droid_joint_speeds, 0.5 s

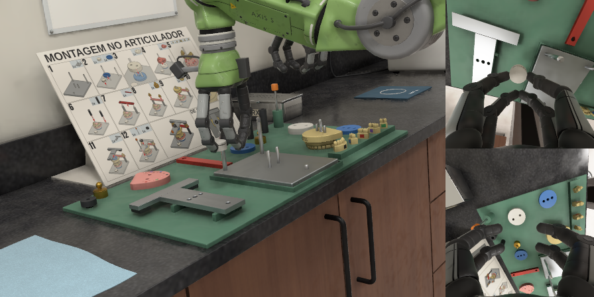R joints -9 12 62 37 123 144 -35, 579 -119 144, 0 0 -100, -97 24 0, 51, tips 18 -33 133, 18 33 132, -18 33 132, -18 -33 132. L joints 8 -25 77 59 123 144 -138, 462 251 95, 0 1 -100, 28 -96 0, 24, tips 18 17 147, 18 -23 146, -18 -7 146, -18 4 146. Torso joints 811. Base. Camera -199 929 327, 68 -68 -25, -72 -68 -13

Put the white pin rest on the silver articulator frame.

[0.00, 0.01, -0.01, 0.00, 0.00, 0.00, 0.00, 0.59, 0.000, 0.000, 0.000, 0.000, 0.000, 0.000, 0.000, 0.000, 0.000, 0.000, 0.000, 0.000, -0.48, -0.54, -0.09, 0.63, 0.01, -0.01, 0.49, 0.93, 0.000, 0.000, 0.000, 0.000, 0.000, 0.000, 0.000, 0.000, 0.000, 0.000, 0.000, 0.000, 0.000, 0.000, 0.000, 0.000]
